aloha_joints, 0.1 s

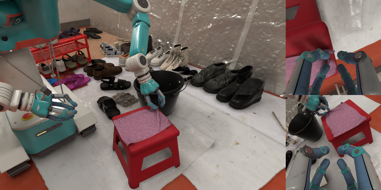R joints 30 13 -42 107 33 -47 137, 395 78 338, 26 81 -52, 13 -57 -81, 25, tips 0 -19 123, 19 0 123, 0 19 124, -19 0 123. L joints 42 69 -58 102 18 -50 -2, 504 412 245, 47 15 -87, -29 96 1, 25, tips 0 19 123, 19 0 123, 0 -19 123, -19 0 123. Torso joints 22. Camera 942 -55 740, -63 54 -56, 66 75 -2
[0.740, 1.202, -1.016, 1.779, 0.321, -0.880, -0.042, 0.19, 0.000, 0.019, 0.123, 0.019, 0.000, 0.123, 0.000, -0.019, 0.123, -0.019, 0.000, 0.123, 0.523, 0.232, -0.739, 1.875, 0.569, -0.821, 2.387, 0.20, 0.000, -0.019, 0.123, 0.019, 0.000, 0.123, 0.000, 0.019, 0.124, -0.019, 0.000, 0.123, 0.022]

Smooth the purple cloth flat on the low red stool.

[0.735, 1.180, -1.020, 1.747, 0.307, -0.865, -0.042, 0.20, 0.000, 0.019, 0.123, 0.019, 0.000, 0.123, 0.000, -0.019, 0.123, -0.019, 0.000, 0.122, 0.523, 0.232, -0.739, 1.874, 0.569, -0.820, 2.387, 0.19, 0.000, -0.019, 0.123, 0.019, 0.000, 0.123, 0.000, 0.020, 0.124, -0.019, 0.000, 0.123, 0.022]
